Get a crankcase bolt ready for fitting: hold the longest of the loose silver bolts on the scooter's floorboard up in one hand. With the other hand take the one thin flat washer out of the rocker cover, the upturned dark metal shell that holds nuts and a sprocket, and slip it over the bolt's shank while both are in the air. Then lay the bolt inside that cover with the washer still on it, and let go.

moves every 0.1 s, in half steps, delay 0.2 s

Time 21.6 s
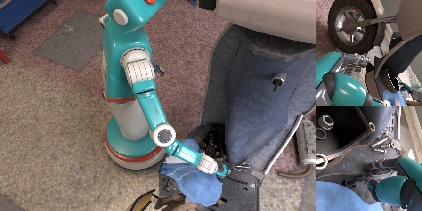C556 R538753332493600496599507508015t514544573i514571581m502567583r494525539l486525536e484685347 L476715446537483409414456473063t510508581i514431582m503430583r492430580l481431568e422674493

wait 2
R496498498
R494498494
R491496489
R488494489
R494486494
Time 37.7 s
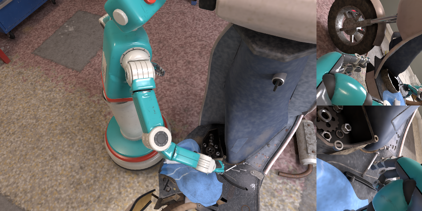C556 R534747332494599487592510537045t510494580i510569581m504529553r493526543l486525539e480678339 L476715446537483409414456473063t510508581i514431582m503430583r492430580l481431568e422674493

R502498499502508499500t500509495i500488492
R506498498503516498500t500511492
R509498499507526496500t500510494i500491495
R512496500507532493500t500509497i501491499
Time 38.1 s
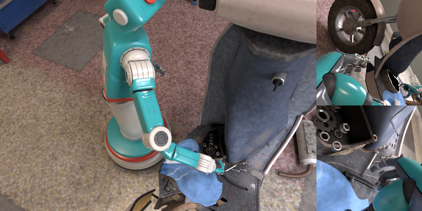C556 R534747332494599488594510533036t510499577i510560576m504529549r494526543l486526539e480678339 L476715446537483409414456473063t510508581i514431582m503430583r492430580l481431568e422674493

R512496500509536492500t501513499i501488500
R512496500509536492500t501511499i501489500
R512498500509536492500t501508499i501495499
R512498500509536492500t500504500i500497500
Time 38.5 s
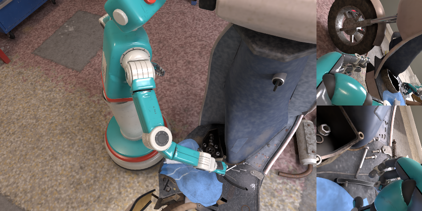C556 R537747332497600495599504510016t511512573i511547573m504529549r494526543l486526539e480678339 L476715446537483409414456473063t510508581i514431582m503430583r492430580l481431568e422674493

R512498500509536492500t500499500i500499500
R512500500507536493500t500502498i501493497
R513502501507536493500t500501500i500499500
R514502503509536492500t500506498i501494498
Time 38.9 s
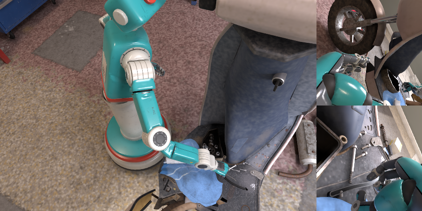C556 R540747332502600501599498485009t511517572i511543573m504529549r494526543l486526539e479681341 L476715446537483409414456473063t510508581i514431582m503430583r492430580l481431568e422674493

R514504503509536492500t500501501i499503501
R514508503507536493500
R515512505507534493500
R514514507509534492500
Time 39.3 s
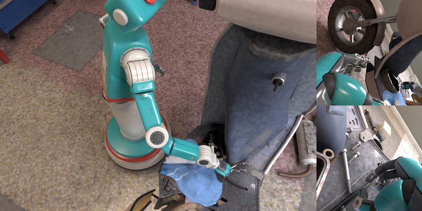C556 R543748333508599506591495459004t511521571i512541572m504529549r494526543l486526539e478687347 L476715446537483409414456473063t510508581i514431582m503430583r492430580l481431568e422674493

R515514509509536492500
R515514509507536493500
R514512507508532495500
R513512509508528495500
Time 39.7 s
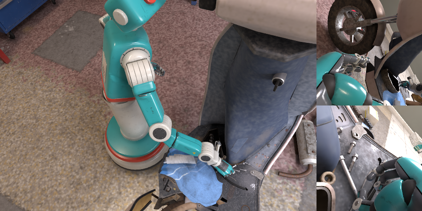C556 R547751334516598510577494436007t511520572i511543573m504529549r494526543l486526539e482692356 L476715446537483409414456473063t510508581i514431582m503430583r492430580l481431568e422674493

R509510506506522494500
R506506506502516496500
hold
R500498500500504500500
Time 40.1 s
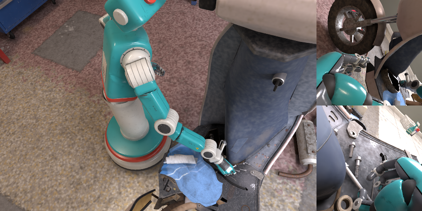C556 R550754336521597511564495423007t511520572i511543573m504529549r494526543l486526539e488693363 L476715446537483409414456473063t510508581i514431582m503430583r492430580l481431568e422674493

hold
hold
R500508500498500504500
R500516500494498506500
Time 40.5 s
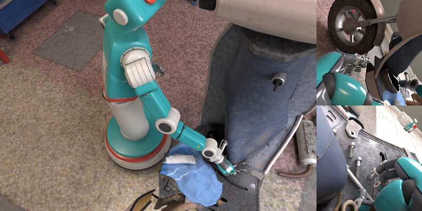C556 R550754336522597510561495421007t511520572i511543573m504529549r494526543l486526539e489693364 L476715446537483409414456473063t510508581i514431582m503430583r492430580l481431568e422674493

R499514503
R498508501498500501500
R498504501
hold
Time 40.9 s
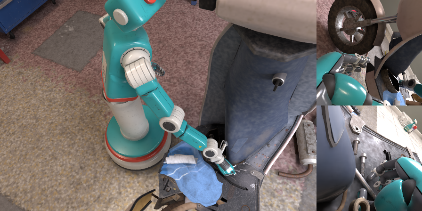C556 R550757336519598508562495422006t511520572i511543573m504529549r494526543l486526539e493692365 L476715446537483409414456473063t510508581i514431582m503430583r492430580l481431568e422674493

Rt500499501
hold
hold
Rt501504502i501496501
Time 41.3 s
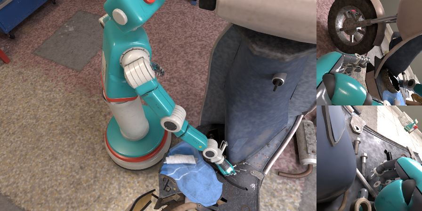C556 R550757336519598509562495422007t511520571i511543573m504529549r494526543l486526539e494691364 L476715446537482409414456473063t510508581i514431582m503430583r492430580l481431568e422674493

hold
Ri500495500
Rt500502501i500495500
Ri500495500
Rt500496501i501496500
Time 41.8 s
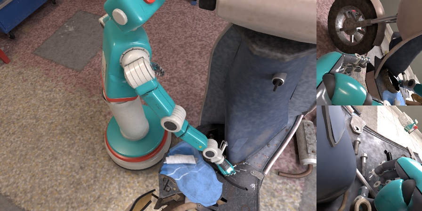C556 R550757336519598509562495422001t512523571i512539573m504529549r494526543l486526539e494691364 L476715446537482409414456473063t510508581i514431582m503430583r492430580l481431568e422674493

R496502500t500499500i500499499
Rt500503499i500497498m500500498r500500498l500500499
R496502500i500497498l501500498
Ri501496499m500500498
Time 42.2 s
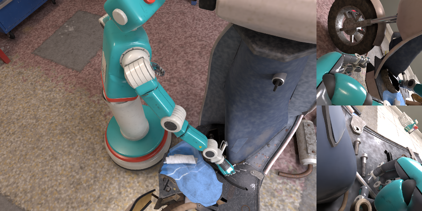C556 R550757336520598509562495422000t512523571i512536572m504529549r494526543l486526539e494691364 L476715446537482409414456473063t510508581i514431582m503430583r492430580l481431568e422674493

Rt500503500m500500498r500500498l501500498
Rm500500498
Rm500500498r500500498
R497498499
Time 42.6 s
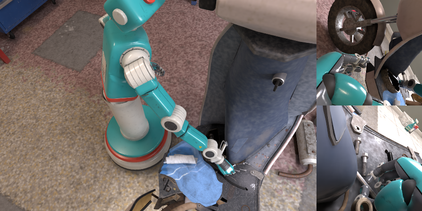C556 R550757336520598510562495422000t512524570i513535572m504529546r494526541l487526537e495691364 L476715446537482409414456473063t510508581i514431582m503430583r492430580l481431568e422674493

R496496498
R496490498t500504500m500500498l500501499
R494484499
R494480499t500503499m500501499r499501499
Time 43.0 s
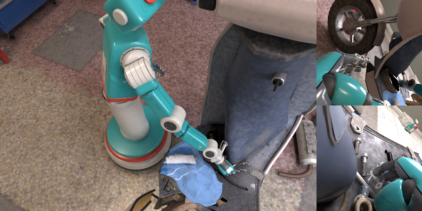C556 R550757336519598509562495422000t512523571i513535572m504529544r494526539l487526536e494691364 L476715446537483409414456473063t510508581i514431582m503430583r492430580l481431568e422674493

R497482499i500497499m500500501
R497486499r500501500l500500501
R497488499m500500502r500500501
hold
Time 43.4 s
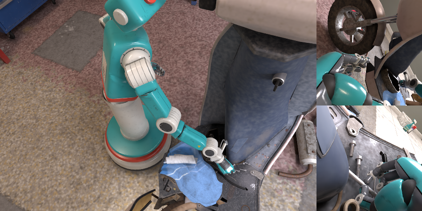C556 R550754336519598508562495422000t512524571i513535573m504529543r493527539l486527535e489693365 L476715446537483409414456473063t510508581i514431582m503430583r492430580l481431568e422674493

R498496501
hold
hold
hold
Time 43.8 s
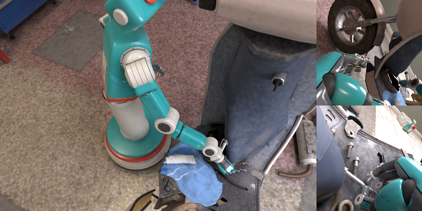C556 R549753336519598508562495421000t512524571i513535573m504529545r493527540l486527536e488694365 L476715446537483409414456473063t510508581i514431582m503430583r492430580l481431568e422674493

Lm500501500
Li499500500m500510500r500505501l500501501
Lt500500499i497500499m500527492r500525498l501513504
Lt500501498i497500498m501535477r501541480l504534499
Lm502528469r502534467l505540480
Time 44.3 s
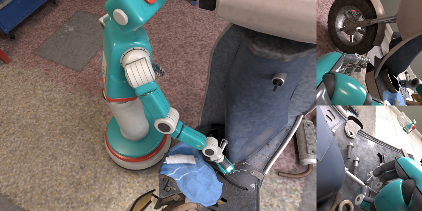C556 R549753336519598508562495421000t512524571i513535573m504529545r493527540l486527536e488694365 L476715446537483409414456473063t510508581i514431582m503433583r492431581l481432568e422674493

Lt500500499i499499498m501513476r501516471l503526469
Lr500503485l501508476
Lr500501496
Lm500500499r500500498
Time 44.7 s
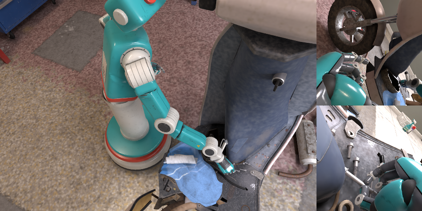C556 R549753336519598508562495421000t512524571i513535573m504529545r493527540l486527536e488694365 L476715446537483409414456473047t510508580i511431580m504471553r493473551l486475551e422674493

L502500499l500500499
L509504499499496503500r500500498l500500499
L524512497499492510500
Rt501503499 L541522493499490517500l500500499
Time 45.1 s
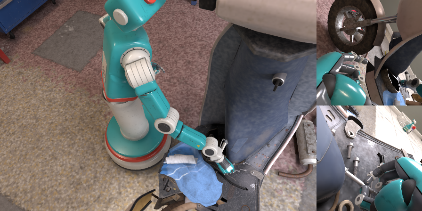C556 R549753336519598508562495421000t512524571i513535573m504529545r493527540l486527536e488694365 L476715446537483409414456473046t510507580i510430580m504471549r493474546l486474541e422674493

L556528488496486524500r500500499
L568530480490486533500
L577528468484488539500
L581522453480494543500
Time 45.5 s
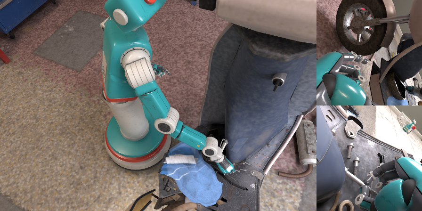C556 R549753336519598508562495422000t512524572i513535573m504529545r493527540l486527536e488694365 L484720445546486412422446468046t510507580i510430580m504471549r493474544l485474540e424679490

L577514439475506547500
L565512427476518551500e571544469
L549514424482532554500e574538467
L531512426487548551500e580528470
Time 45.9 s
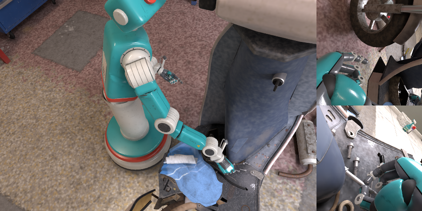C556 R550753336519598508562495421000t512524572i513535573m504529545r493527540l486527536e488694365 L501725435552489416444421475046t510507580i510430580m504471549r493474544l485474540e433689483

L515506434492558548500e585516477
L500490441492562543500e584506479
L489474450489564535500
L485462462488562529500
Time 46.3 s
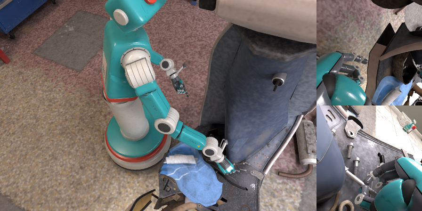C556 R550753336519598508562495421000t512524572i513535573m504529545r493527540l486527536e488694365 L509727420527495404473404497046t510507580i510430580m504471549r493474544l485474540e449695477

L483456473488558522500
L484458482489550516500
L487464491493538512500
L491472496494526506500
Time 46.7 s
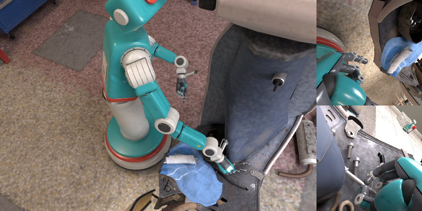C556 R550753336519598508562495421000t512524572i513535573m504529545r493527540l486527536e488694365 L505720411485489402497401512046t510507580i510430580m504471549r493474544l485474540e464694473

L493484500495514503500
hold
L498498501
hold
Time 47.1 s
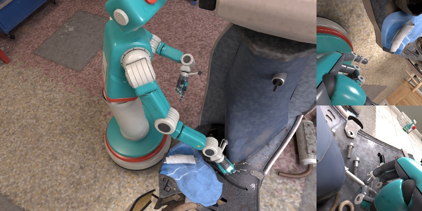C556 R550753336519598508562495421000t512524572i513535573m504529545r493527540l486527536e488694365 L503714409465482408506402516046t510507580i510430580m504471549r493474544l485474540e470692472

hold
hold
hold
L497498502
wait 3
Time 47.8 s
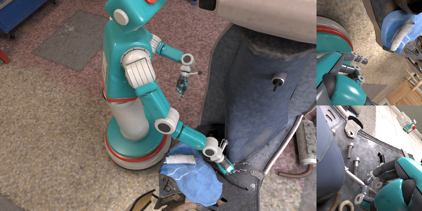C556 R550753336519598508562495422000t512524572i513535573m504529545r493527540l486527536e488694365 L503714410465482408506402517046t510507580i510430580m504471549r493474544l485474540e470692472

R496490498 Lt500497498i500506496
R493484497 Lt500489493i500512493
R492478495 L497498499t500489493i500511493
R492474495 Lt500490495i500510496
R490472495 Lt500490498i500509499
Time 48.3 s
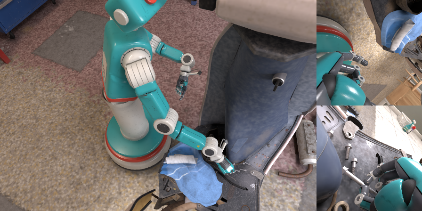C556 R549751335519598508562495422000t512524572i513535573m504529545r493527540l486527536e486694364 L503714410465482408506402517037t510502578i510438577m504471549r493474544l485474540e470692472

R491472496500498500500 Lt500493499i500510500
R491474501500490500500 Lt500495499i500505500
R493476507502482499500 Lt500499500i500504500
R490474514502472499500 Li500502500
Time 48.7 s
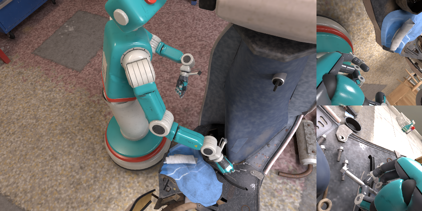C556 R548746334518598508562495422000t512524572i513535573m504529545r493527540l486527536e482695363 L502714409465482408506402517018t510490572i510451573m504471549r493474544l485474540e470692472

R486470516502466496500 Lt501497500
R486468519502462496500 Lt501496499i501504499l501500499
R489466519503460498500e473474451 Lt501488496i502511495m500500498r500500498l501500498
R487466520503460498500 Lt500497499i500502499m501500500r500500499l501500500
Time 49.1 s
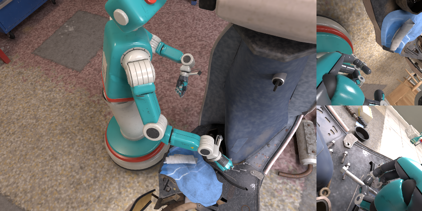C556 R546741337518598513575495435000t512524572i513535573m504529545r493527540l486527536e475694358 L503714409465482408506402517015t510488572i511454573m504471549r493474544l485474540e470692472

R487466520503460498500 Lt500501501i499496501m500500501
R487466520503460498500 Lm500500501l500500501
R487466520505462497500
R485468521504462495500
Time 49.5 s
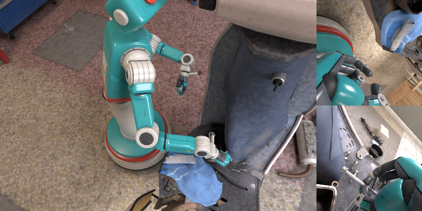C556 R543734341515597519591495459000t512524572i513535573m504529545r493527540l486527536e470688348 L503714409465482408506402517007t511482571i512458572m504471549r493474543l486474539e470692472

R483470525502462496500
R481470529503460498500
R478470533503460498500
R473472536503462498500
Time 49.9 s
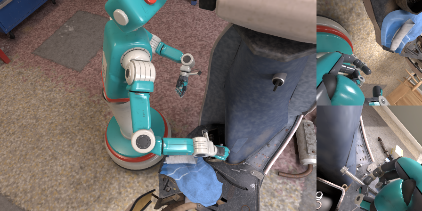C556 R540728346510596525599493486000t512524572i513535573m504529545r493527540l486527536e467680340 L503714409465482408506402517010t511484572i511455572m504471549r493474543l486474539e470692472

R468474542503462498500
R463478550503460498500
R459480555504460495500
R457482559504462495500
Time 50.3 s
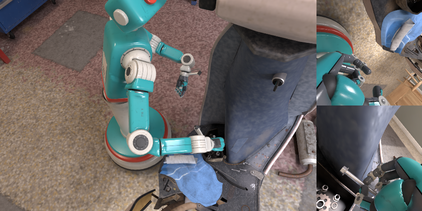C556 R535722353504596529599492514000t512524572i513535573m504529545r493527540l486527536e465674335 L503714409465482408506402517010t511484572i511455572m504471549r493474543l486474539e470692472

R457482559503462498500t501504498i500496498
R457482559503460498500
R455482560503460498500t501505498i501495498m500500499
R455482560503462498500t501506497i501495497r500501499l500500499
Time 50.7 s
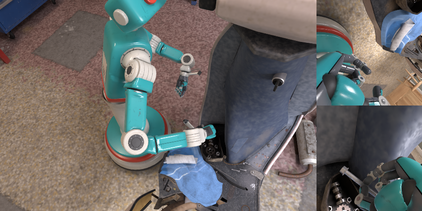C556 R526719365498595532590488541000t512524572i512535573m504529545r493527540l486527536e462672335 L502714409465482408506402517010t511484572i511455572m504471549r493474543l486474539e470692472

R455482560503462498500m500500499
R456482561503460498500m500500499
R459484562503460498500r500500499l500501499
R462488567503462498500
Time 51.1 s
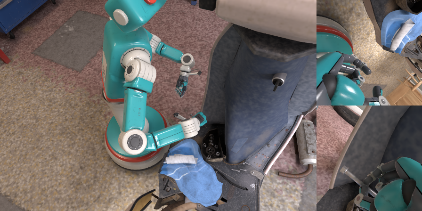C556 R517715378490594532575486565000t512524572i512534573m504529544r493528539l486527535e461671334 L502714409465482408506402517010t511484572i511455572m504471549r493474543l486474539e470692472

R465492572502464496500
R477498572502470496500
R486502568502476499500
R492504555502484499500
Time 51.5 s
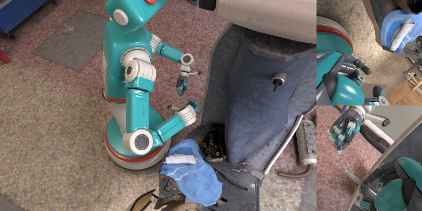C556 R508713392483594530553483583000t512524572i512534573m504529543r493528538l486527534e466672334 L503714409465482408506402517010t511484572i511455572m504471549r493474543l486474539e470692472

R496504538502490499500
R497502521500494500500t501505498i501496498
Rt501504499i500497499l500499501
Rm500500501r500500501
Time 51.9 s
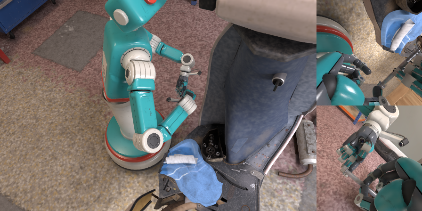C556 R507714403480594528542482589000t512524572i512534573m504529543r493528538l486528534e473678338 L503714409465482408506402517010t511484572i511455572m504471549r493474543l486474539e470692472

Rt501504498
R500498500502500499500r500500501l501500501
R499498503503498501500
R502500506504494502500
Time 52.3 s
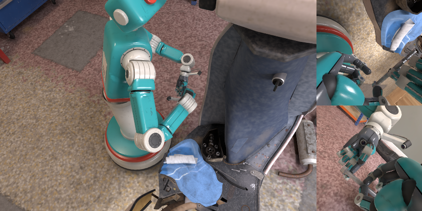C556 R507714404480594528541482590000t512524572i512535574m504529544r493528539l485527535e473679338 L503714409465482408506402517010t511484572i511455572m504471549r493474543l486474539e470692472

R504500510505490504500
R506500513506488506500
R506500513506488506500
R506500513506488506500
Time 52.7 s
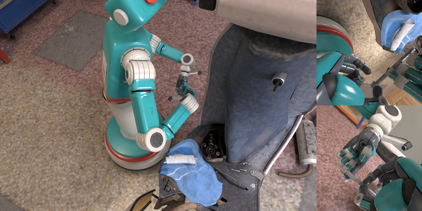C556 R507714406477593530537480591000t512524572i512535574m504529544r493528539l486527536e475680339 L503714409465482408506402517010t511484572i511455572m504471549r493474543l486474539e470692472

R504500510505490504500
R502500506504494502500
R500498504503496501500
hold
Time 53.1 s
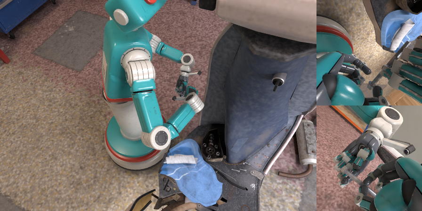C556 R509715408471590531530478593000t512524572i512535574m504529544r493528539l486527536e479682342 L503714409465482408506402517010t511484572i511455572m504471549r493474543l486474539e470692472

hold
hold
Lt500494500i500504501
L497498499
Li500505500
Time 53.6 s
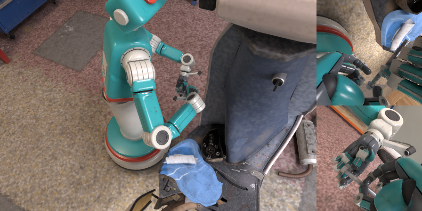C556 R509715409470590532529477593000t512524572i512535574m504529544r493528539l486527536e479683343 L503714409465482408506402517010t511484572i511455573m504471549r493474543l486474539e470692472

Li501506500
Li501506500
Lt501498500i501505500
Lt500497500i500505499
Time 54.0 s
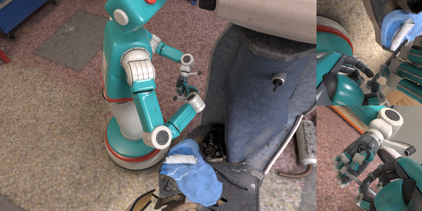C556 R509715409470590532529477593000t512524572i512535574m504529544r493528539l486527536e479683343 L502714409465482408506402517001t511478572i512462573m504471549r493474543l486474539e470692472

Lt500496500
Lt500498499i500503498
Lt501496497i501506496m500500498r500500499l500500498
Lr500500498
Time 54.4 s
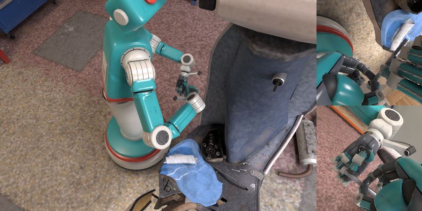C556 R509715409470590532529477593000t512524572i512535574m504529544r493528539l486527536e479683343 L502714409465482408506402517000t511477573i512465574m504472549r493474543l486474539e470692472

Lt501494497i501506497m500500498l501500498
Lm500500498r500500498
Lm500500498r500500498l501500498
Rt500503498i501497498m500500501 Lm500500498
Rt500501500i500499500
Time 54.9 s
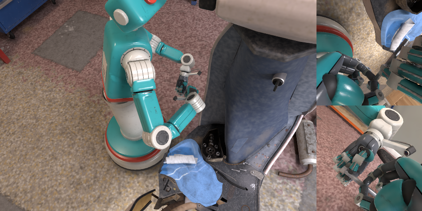C556 R509715409470590532529477593000t512524572i512535574m504529544r493528539l486527536e479683343 L502714409465482408506402517000t511477572i512466573m504471546r493474541l486474537e470692472

Rt500499500i500501500m500500499
Rt500497500i499503500m500500499 Lm500500498r500499499l500499499
Rt500494501i499505500
Rt499493500i499508499m500499502r500500501l500500501
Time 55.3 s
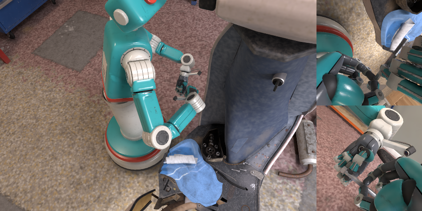C556 R509715409470590532529477593000t512523572i512536574m504529544r493528539l486527536e479683343 L502714409465482408506402517000t511477572i512466573m504471544r493474540l486474536e470692472

Rt499496500m500500503r500500502
Rt500500499m500500504
Rt500501500i500501500m500500503l500500501
Rm500500502r500500501
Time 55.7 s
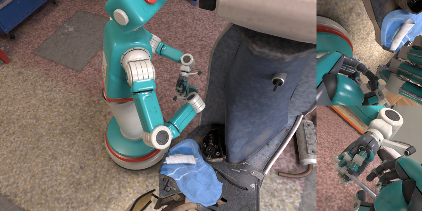C556 R509715409470590532529477593009t511517572i511543573m504528546r494528541l486527537e479683343 L502714409465482408506402517000t511477572i512466573m504471543r494473539l486473535e470692472

Rr500500501l500500501
Rr500500501l500500501
Rm500500501
R497498499
R499492498
R501482497r500499501l500499501
R502472496
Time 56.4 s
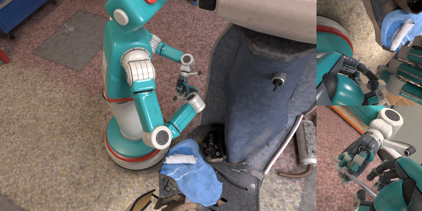C556 R509714408470590532529477593008t512518572i511544573m504528549r494528542l486527538e479683343 L502714409465482408506402517000t511477572i512466573m504471543r494473539l486473535e470692472

R505468492r500499501
R508478479494504494500
R515488460490508488500
R522494438485514484500
